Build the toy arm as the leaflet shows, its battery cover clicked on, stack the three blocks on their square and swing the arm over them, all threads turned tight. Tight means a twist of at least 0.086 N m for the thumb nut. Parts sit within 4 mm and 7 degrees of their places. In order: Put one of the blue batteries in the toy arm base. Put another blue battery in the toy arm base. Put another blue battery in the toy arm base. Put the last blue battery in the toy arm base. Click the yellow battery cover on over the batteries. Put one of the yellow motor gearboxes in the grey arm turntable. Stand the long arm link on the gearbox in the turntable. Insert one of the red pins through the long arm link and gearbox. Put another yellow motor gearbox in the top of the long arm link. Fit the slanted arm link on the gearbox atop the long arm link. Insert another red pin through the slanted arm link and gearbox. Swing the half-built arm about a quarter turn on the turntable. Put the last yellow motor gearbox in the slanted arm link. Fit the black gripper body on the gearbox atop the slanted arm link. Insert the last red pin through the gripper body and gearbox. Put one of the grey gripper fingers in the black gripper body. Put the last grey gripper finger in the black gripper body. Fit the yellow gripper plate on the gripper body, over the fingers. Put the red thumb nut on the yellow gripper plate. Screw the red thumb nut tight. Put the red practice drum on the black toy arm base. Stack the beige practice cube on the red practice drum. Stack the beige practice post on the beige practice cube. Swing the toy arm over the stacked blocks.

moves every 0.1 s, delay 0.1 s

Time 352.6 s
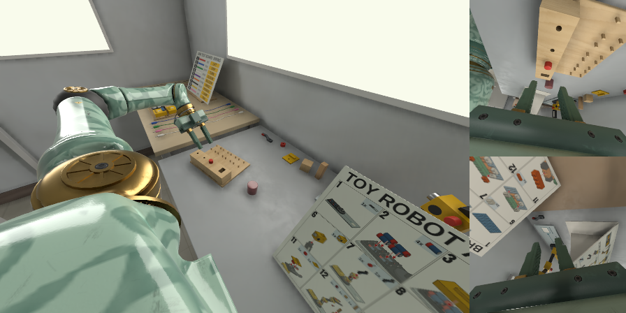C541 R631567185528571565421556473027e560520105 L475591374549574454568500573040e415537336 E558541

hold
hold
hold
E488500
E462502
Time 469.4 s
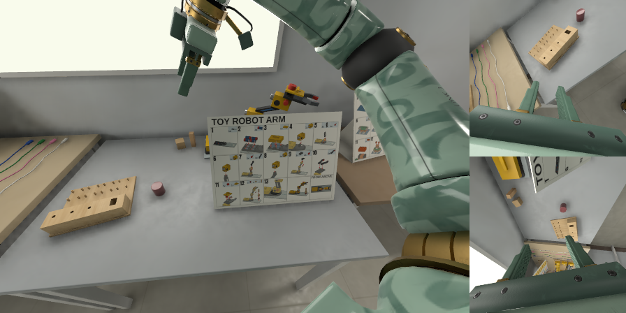C542 R469527345450586513520526406064e560513328 L366568259507570571571547447032e386544154 E471542

R458527490495500497500
R468539492496500497500
R477547494496501497500
R485551496496501497500
R488552496496500498500
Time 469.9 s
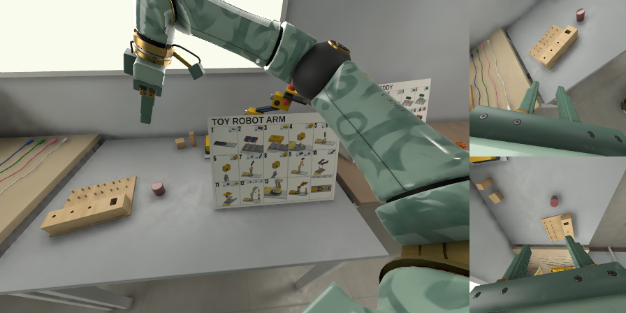C542 R448544340456590506520516403064e540519328 L366568259507570571571547447032e387544154 E471542

R488552495496500498500
R488553496496501497500
R488553496496501497500
R489552495496500497500
R489551495496500497500
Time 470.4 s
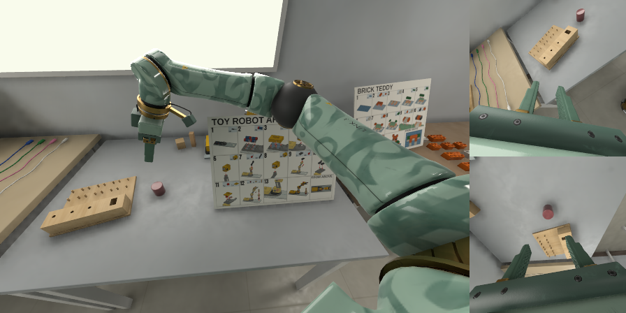C542 R441574338462592499520507402064e533535328 L366568259507570571571547447032e387544154 E471542

R489548496497500497500
R491537497498500498500
R494525497498501499500
R498513498
hold
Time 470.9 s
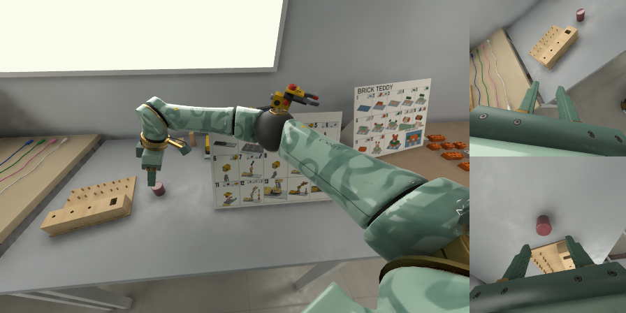C542 R435597337466594494520500402064e525547325 L366568259507570571571547447032e387544154 E471542

hold
R500499500
R500501501
R499510501
R499520502
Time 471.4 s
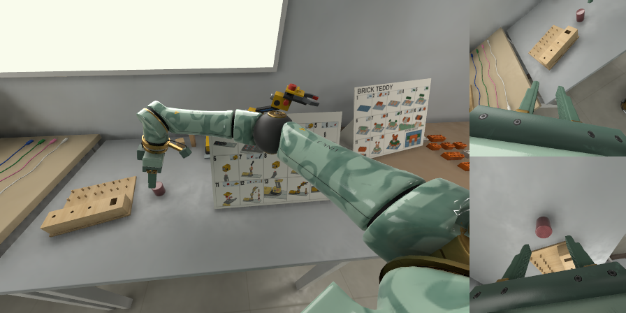C542 R435599337466594494520500402064e525548325 L366568259507570571571547447032e387544154 E471542

R498526503
R497527503
R497522501
R497517499
R496514499
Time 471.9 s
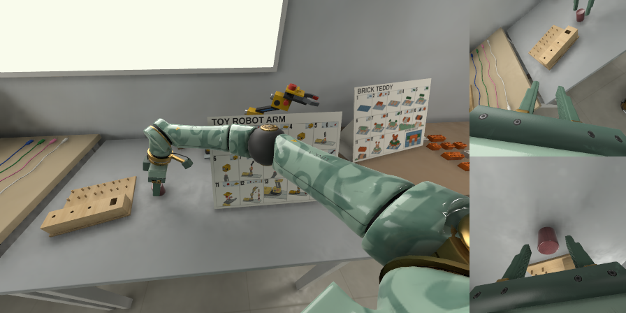C542 R433612338466594494520500402064e522555322 L366568259507570571571547447032e387544154 E471542

R496511499
R498507498
hold
R500499500
hold
R500499500501500500460
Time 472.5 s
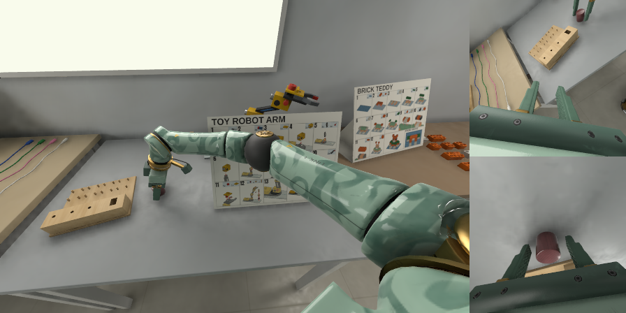C542 R432617338466594494520501402064e520558320 L366568259507570571571547447032e387544154 E471542

R501499500501500500460
R501499500500500500460
R500499500500500500462
R500497499
R500488499
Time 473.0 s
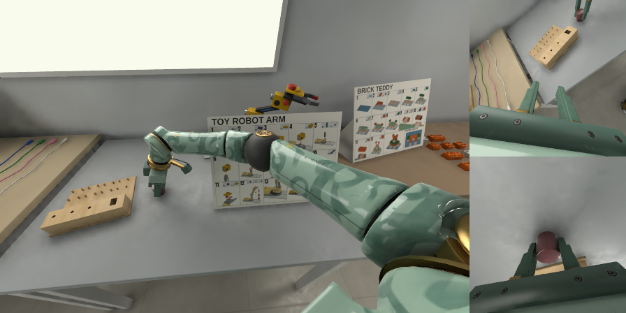C542 R432617338467594495520501402038e520557320 L366568259507570571571547447032e387544154 E471542

R501476500
R503465498
R505459497
R506453496
R507448495
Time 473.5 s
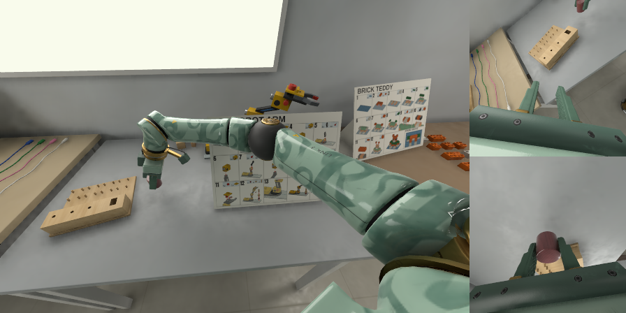C542 R433603337466594495520502402038e522550323 L366568259507570571571547447032e387544154 E471542

R507446495
R507446494
R507447494
R507447495
R507446495
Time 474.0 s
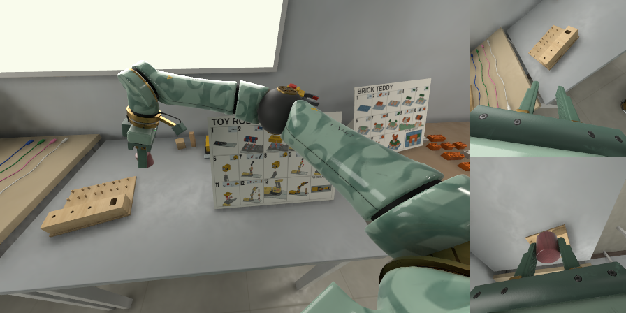C542 R437574334466594495519501402038e526534326 L366568259507570571571547447032e387544154 E471542

R507446495
R507447494
R507448494
R506450495
R506453495
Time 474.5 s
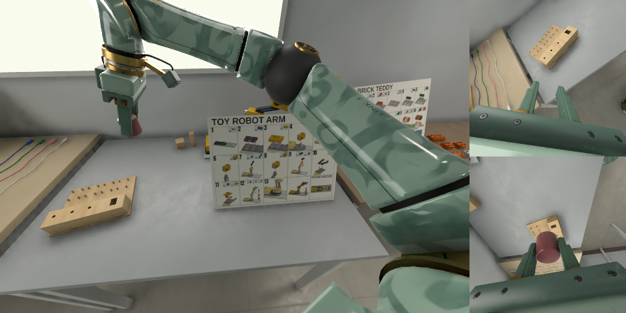C542 R441545331466594494519501402038e527516323 L366568259507570571571547447032e387544154 E471542

R505463496
R504473497
R502487498
R500495499
R500499500
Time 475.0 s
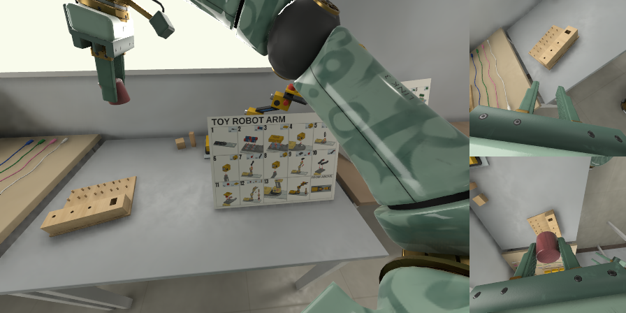C542 R443527329466594495519501402038e526506317 L366568259507570571571547447032e387544154 E471542

hold
hold
B502496501
B506490502
B510484502
